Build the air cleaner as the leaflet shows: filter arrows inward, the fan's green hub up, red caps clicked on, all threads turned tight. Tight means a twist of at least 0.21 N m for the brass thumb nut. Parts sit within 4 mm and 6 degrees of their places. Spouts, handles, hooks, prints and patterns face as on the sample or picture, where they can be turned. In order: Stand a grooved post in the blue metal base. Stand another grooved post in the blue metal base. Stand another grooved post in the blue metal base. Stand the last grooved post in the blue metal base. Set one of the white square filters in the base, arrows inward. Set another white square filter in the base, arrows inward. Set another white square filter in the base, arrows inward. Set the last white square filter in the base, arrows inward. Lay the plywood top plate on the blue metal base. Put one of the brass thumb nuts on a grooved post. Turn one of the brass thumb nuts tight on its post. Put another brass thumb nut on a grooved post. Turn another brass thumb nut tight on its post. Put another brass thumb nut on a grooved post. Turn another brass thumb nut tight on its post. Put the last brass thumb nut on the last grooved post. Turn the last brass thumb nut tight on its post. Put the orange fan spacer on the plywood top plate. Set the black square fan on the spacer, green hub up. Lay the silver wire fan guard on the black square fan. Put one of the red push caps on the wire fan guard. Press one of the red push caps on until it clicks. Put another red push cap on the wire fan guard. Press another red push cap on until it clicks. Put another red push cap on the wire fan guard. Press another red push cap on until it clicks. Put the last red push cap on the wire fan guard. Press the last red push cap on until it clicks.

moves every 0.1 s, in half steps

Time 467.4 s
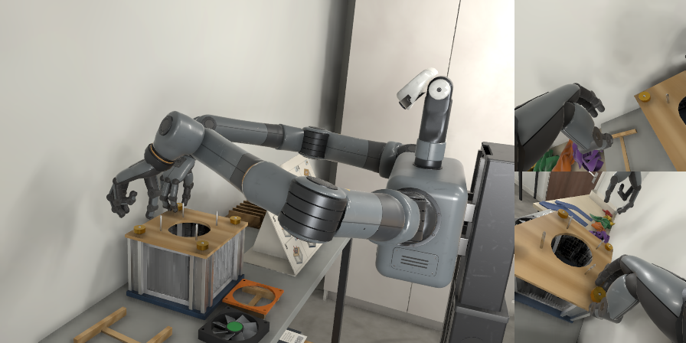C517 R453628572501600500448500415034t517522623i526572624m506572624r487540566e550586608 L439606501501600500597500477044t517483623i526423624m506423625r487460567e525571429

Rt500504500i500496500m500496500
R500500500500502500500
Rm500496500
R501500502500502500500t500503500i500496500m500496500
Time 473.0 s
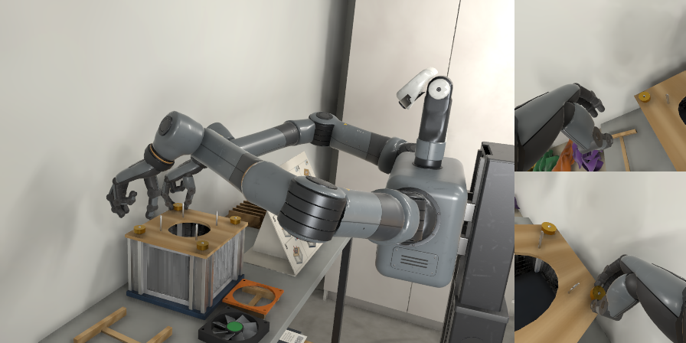C517 R453629572501600499400502506021t516528623i525566625m506564624r487540562e556577616 L439606502501600500597499477044t517483623i526423624m506423625r487460567e524571429

R497500495502598499500e465486430
R497500495502598499500r500501497
R496500495503600501500
R496500495502598499500
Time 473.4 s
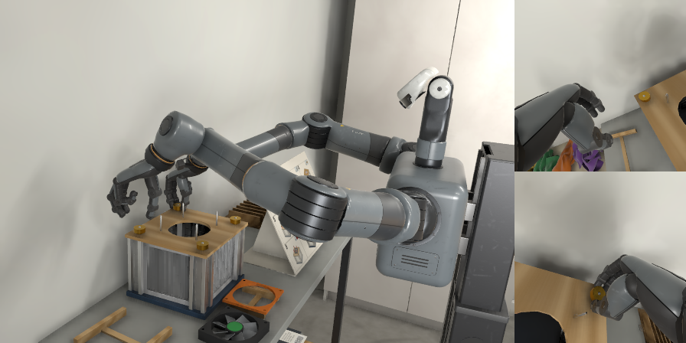C517 R453629572501600499430502572021t515527623i525566625m506563624r487541559e548576600 L439606501500600500597500477044t517483623i526423624m506423625r487460567e525571429

R497500495502570499500t504512497r500501499
R497500495502530499500
hold
Rr500501499
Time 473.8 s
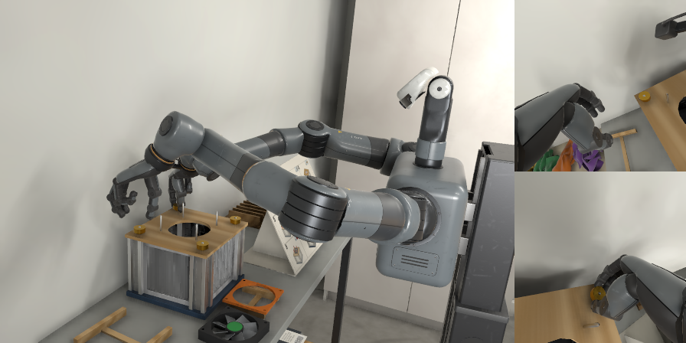C517 R453629572501600500464501593021t515527623i525566625m506564624r487542557e545579588 L439606501500600500597500477044t517483623i526423624m506423625r487460567e525571429

Rt504510498m500495498
Rt502505499i500498499m500498499
R496498495500496500500t499500500i500501500m500501500r500499501
R496496497500468500500t500499500m500501500r500499501e511480537
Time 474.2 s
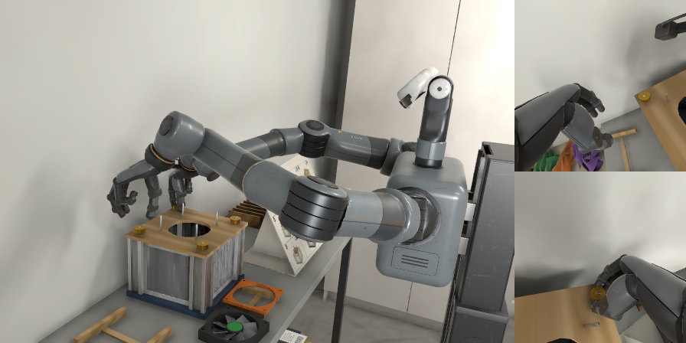C517 R453629572501600500464500593022t515527623i525566625m506564625r486543557e545579589 L439606501500600500597500477044t517483623i526423624m506423625r487460567e525571429

R496496497499432498500t500498500i500501500m500501500
R502494499499410498500t501498500i500502500m500501500 L499500503
R503494501498402501500t500496500i500504500m500503500
R503496501498402501500t501496500i500505500m500506499r500499504e539498583
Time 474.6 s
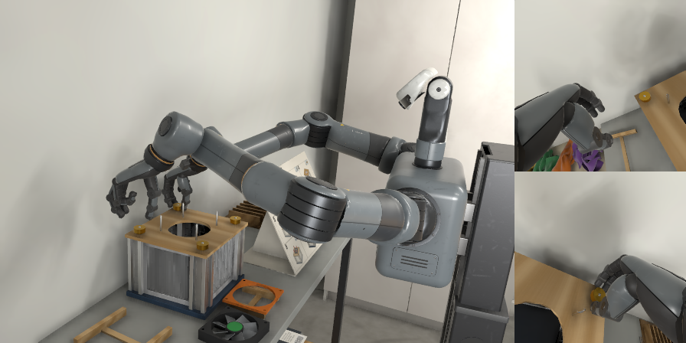C517 R453628572501600500417501555028t515524623i525569625m506568625r487542557e551575607 L439606501501600500597500477044t517483623i526423624m506423625r487460567e524571429

R502500499500402500500t501497500r500499505
R502500499499404498500m500503500r500499506
R501500502497406499500t501500500r500500505
R500502504498408501500r500500504
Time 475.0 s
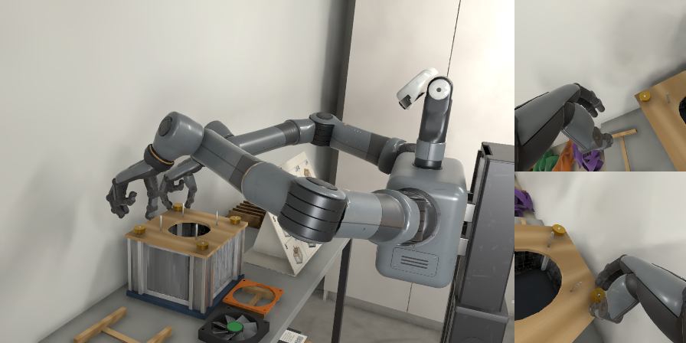C517 R453627571501600500401501486034t516521623i526572625m506573625r487540564e557578618 L439606501501600500597500477044t517483623i526423624m506423625r487460567e524572429

R500504504498410501500
R499504503499410498500
R498502501499410498500r500500501
R499504498500420500500
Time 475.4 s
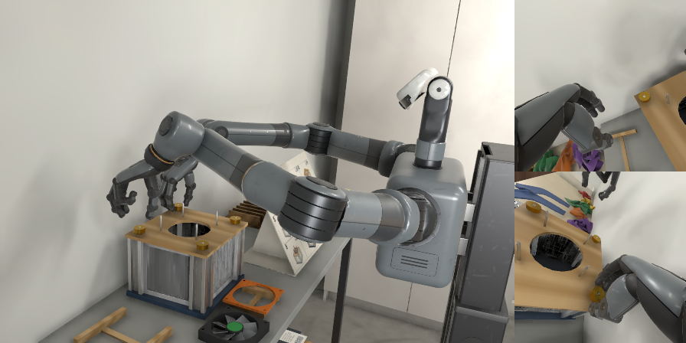C517 R453628572501600500432501427034t516521623i526572625m506572625r487540566e553585614 L439606502500600500597500477044t517483623i526423624m506423625r487460567e524572430

R502504499500454500500
R502500499500484500500
hold
hold
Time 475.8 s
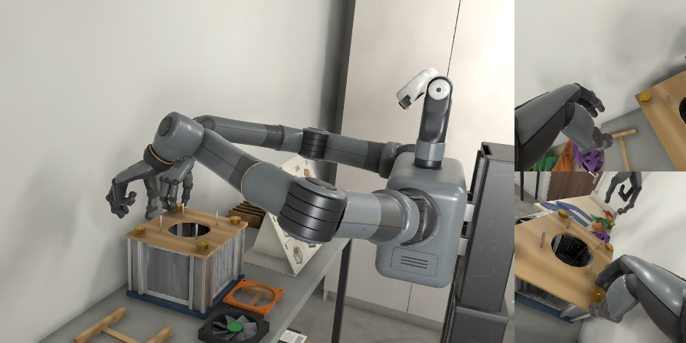C517 R453628572501600500449500414034t516521623i526572625m506572625r487540567e550587608 L439606501501600500597500477044t517483623i526423624m506423625r487460567e524572430

hold
R498500501500502500500i500499500m500498500
Rt500504500i499495500m500495500
R501500502500502500500m500495500
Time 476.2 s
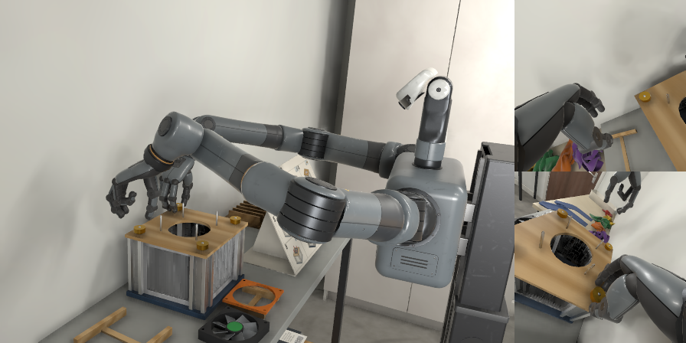C517 R453628572501600500448500415032t516522623i526571625m506571625r487540567e550587608 L439606501501600500597499477044t517483623i526423624m506423625r487460567e524572430

Rt500504500i499495500m500495500e504492503
R500500500500502500500t500503501i499494500m500494500
R500498500500510500500t500503500i499494500m500494500
R500498500502540499500t501500500i500499500m500499500
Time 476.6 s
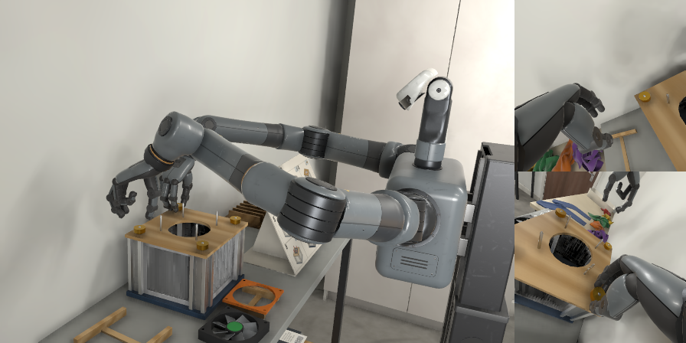C517 R453628572501600500445500417024t516525624i525565625m506565625r487540567e550586609 L439606501501600500597500477044t517483623i526423624m506423625r487460567e524572430

R501500502503574501500t501506498i500499499m500499498r500500499
R503500501501588502500t501511497i500497498m500497497r500500497 L503498501
R504500498498590501500t501512497i500494498m500496498
R501500497498592501500i499493498r500500497
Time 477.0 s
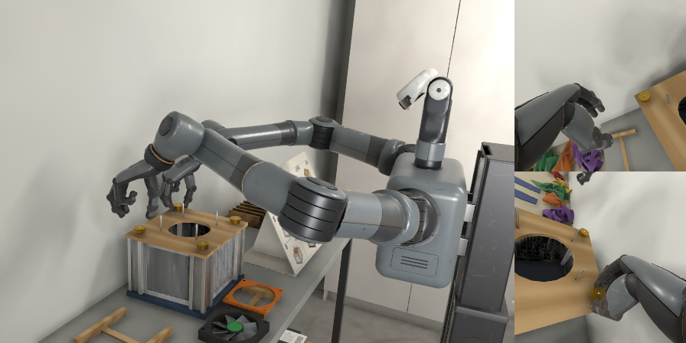C517 R453628572501600501411501455022t516527623i525567625m506565624r487541565e557580619 L439606501501600500597500477044t517483623i526423624m506423625r487460567e525572429

R498500496498594501500i499491498m500495499r500500497
R498500496500596500500i499492498r500500497e484472466
R499500498500598500500t503510498r500500497
R499500498500600500500r500500497
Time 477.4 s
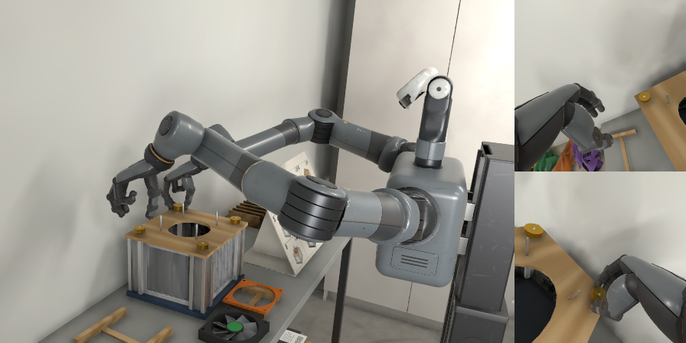C517 R453629572501600499405501532021t516527623i525566625m506564624r487541561e554574613 L439606502501600500597500477044t517483623i526423624m506423625r487460567e524571429

R498500496502600499500e461496414
R498500496502600499500r500501497 L499500498
R498500496502600499500
R498500496501572497500
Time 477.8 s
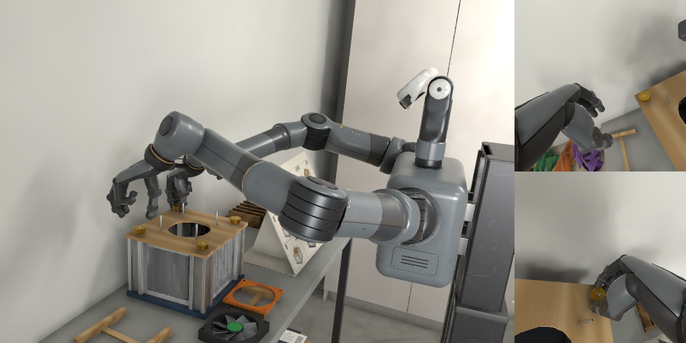C517 R453629572500600499444501583021t516527623i525565625m506564624r487541558e546576593 L439606501500600500597500477044t517483623i526423624m506423625r487460567e525571429

R500500496499530498500
Rr500501499
hold
Rt504510498i500494499
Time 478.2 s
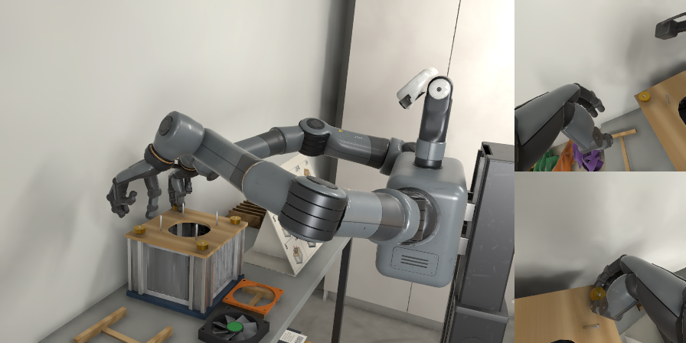C517 R453629572500600499464501593021t515527623i525565625m506564624r486542556e545577588 L439606502500600500597500477044t517483623i526423624m506423625r487460567e525571429

Rt501505499i500497499m500498499
R498498496500496500500t499500500i500500499m500501500r500499501
R498496496500468500500t500499500i500501500m500501500
R498496496499432498500t500498500i500501500m500502500e523474576
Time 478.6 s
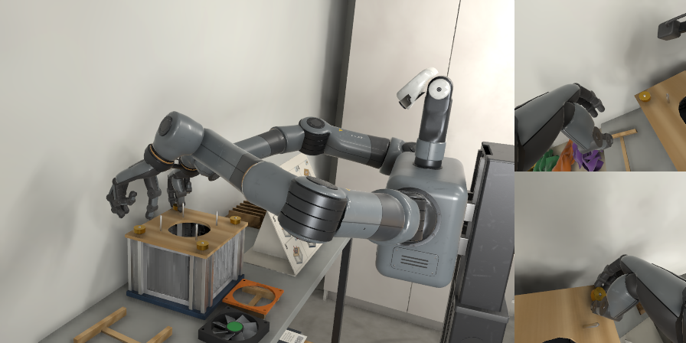C517 R452628572500600500455500589024t515526623i525566624m506566625r487542557e546576592 L439606501501600500597500477044t517483623i526423624m506423625r487460567e525571429

R501496497499410498500t501497500i500502500m500501500
R504496500498404501500t500496500i500504500m500503500 L502498504
R505498502498402501500t501497500i500505500m500505499r500499504
R503498501499402498500r500499505e536504567 L500500500
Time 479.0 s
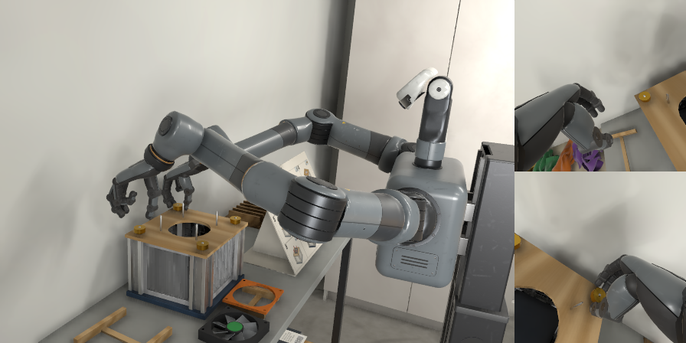C517 R453628572501600500408501539031t515522623i526570625m506569625r487541558e553574611 L439606501501600500597500477044t517483623i526423624m506423625r487460567e524571429

R501500502499404498500m500503500r500499506
R501500502498406501500t501500500r500500506
R501504502498406501500
R500504504497408499500
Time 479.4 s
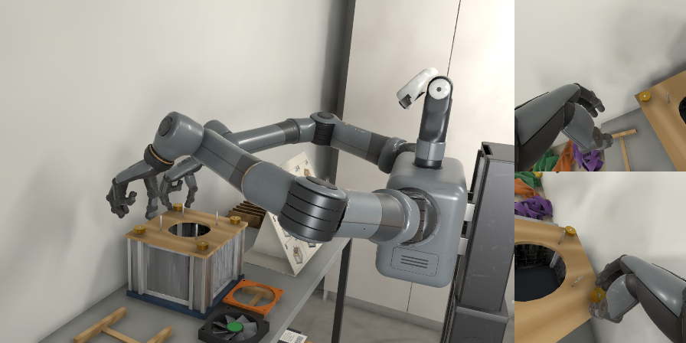C517 R453628572501600501405501469034t516522623i526572625m506573625r487540565e557578619 L439606501501600500597500477044t517483623i526423624m506423625r487460567e525571429

R499504503497410499500
R498502501500412500500e465548455
R500504500500422500500
R502506499499454498500
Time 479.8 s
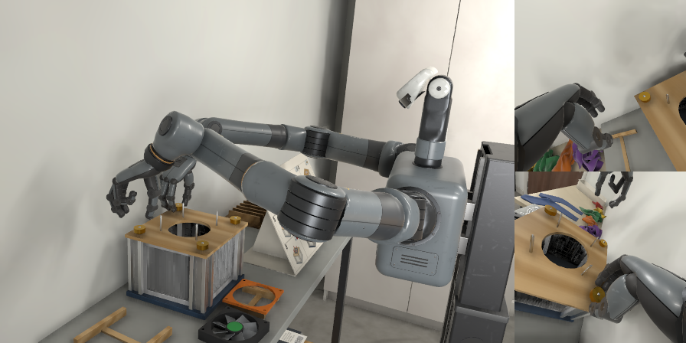C517 R453628572501600500442500418034t516522623i526572625m506572625r487541566e551587611 L439606501501600500597500477044t517483623i526423624m506423625r487460567e524571429

R502502499500484500500
hold
hold
hold
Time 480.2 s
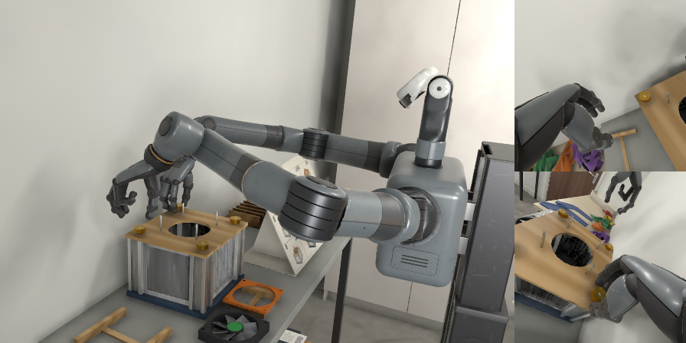C517 R453628572501600500448500414034t516522623i526572625m506572625r487541566e550587608 L439606501501600500597500477044t517483623i526423624m506423625r487460567e525571429

Ri500499500m500499500
R500498500500502500500t500504500i500495500m500495500
R500498500
R501500502500502500500t500504500i500495500m500495500
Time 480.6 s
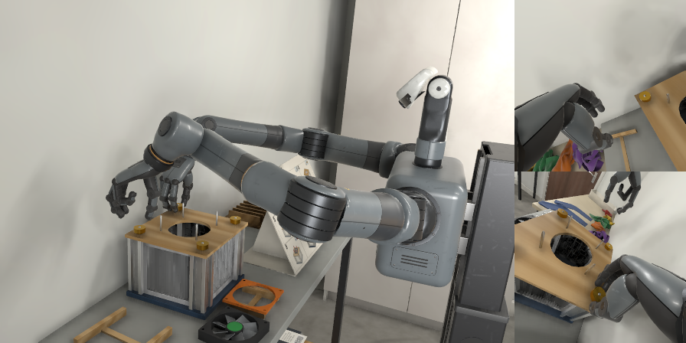C517 R453628572501600500448500415028t517524623i525568625m506569625r487541566e550587609 L439606501501600500597500477044t517483623i526423624m506423625r487460567e525571429

Rt500499500i500495500m500495500
R500500500500508500500i500495500m500495500
R499500498502542499500i500499500m500495500
R500500500502576499500t501504499i500499499m500499499
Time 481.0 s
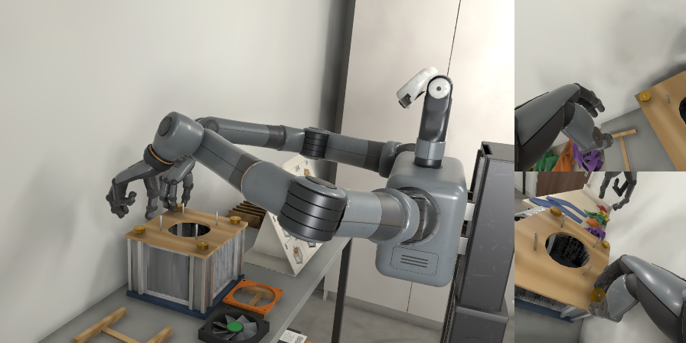C517 R453628572501600500436501423025t516523623i525564625m506564625r487541566e552587612 L439606501501600500597499477044t517483623i526423624m506423625r487460567e525571429

R503500501500588500500t501509499i500498499m500498498r500500498e537468551
R503500501499590503500t501512498i500495499m500497498r500500497
R502500499501592502500m500495498
R499500498500592500500i499493498r500500497
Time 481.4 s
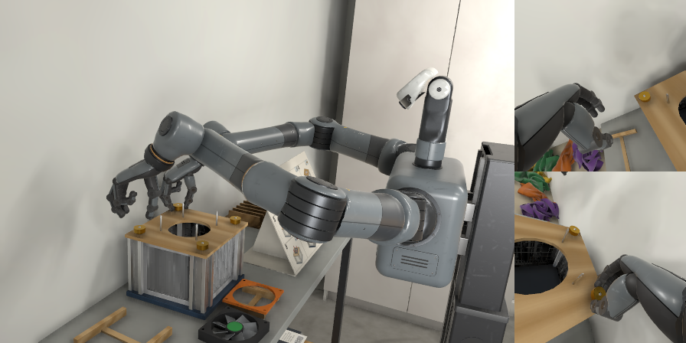C517 R453629572501600500402501479022t516527623i525566625m506565624r487541564e557580619 L439606501501600500597500477044t517483623i526423624m506423625r487460567e524571429

R499500498500596500500m500494498r500500497
R499500498500598500500e475482452
R499500498500600500500t502508498r500500497
R499500498502600499500
